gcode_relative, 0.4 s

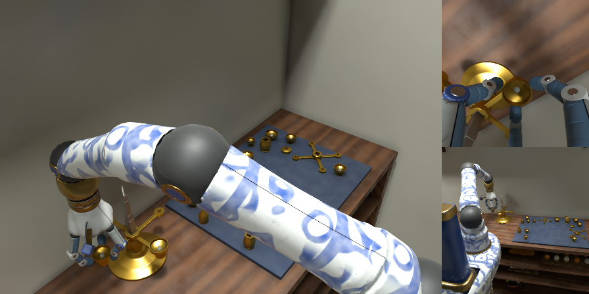R 627 127 107, 0 -1 -100, 92 39 0, 43, tips 0 -27 147, 26 15 147, -27 16 146. Base. Camera 54 382 802, 53 -60 -60, -77 -64 -3

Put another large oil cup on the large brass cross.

G91 G1 X0.1 Y-0.3 Z5.1 A0.0 B0.0 C0.0 S44.8
M100 (thumb) 0.0 -4.0 0.0
M100 (middle) -0.3 -0.1 0.0
